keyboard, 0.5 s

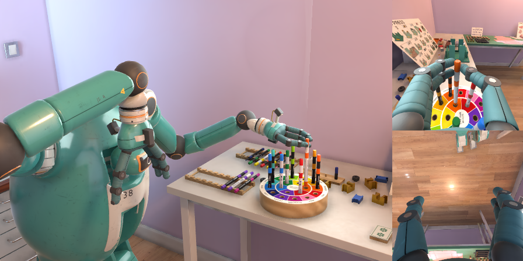R -143 430 893, 0 100 0, 60 1 80, 126, tips 0 -75 146, 12 74 147, -12 74 147. L 333 546 1386, 77 17 -62, -63 0 -78, 7, tips 0 12 146, 12 -12 147, -12 -13 147. Base. Camera 764, -2 33 94, 100 5 0

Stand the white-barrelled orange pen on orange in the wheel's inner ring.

L> f17 s1 i3 j3 x7
